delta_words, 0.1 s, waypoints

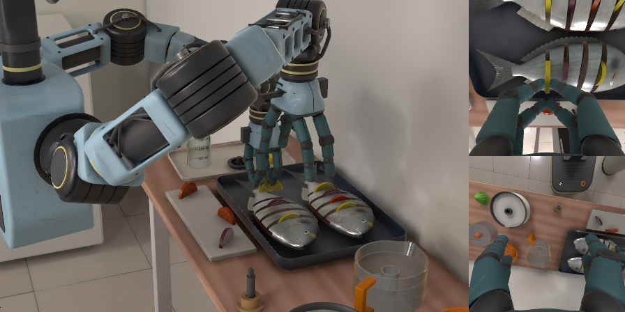R 97 506 1146, 0 100 0, -51 0 86, 112, tips 19 -66 131, 19 66 131, -19 66 131, -19 -66 131. L 57 718 1506, -1 100 -1, 36 0 -93, 3, tips 19 10 131, 19 -9 131, -19 -6 130, -19 6 130. Base. Camera 808, 0 40 91, 100 0 0

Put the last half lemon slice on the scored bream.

R right 0 L right 2 down 6 tipaway 0 close 3t500494498i500509496m500506497r500494497 B500500500
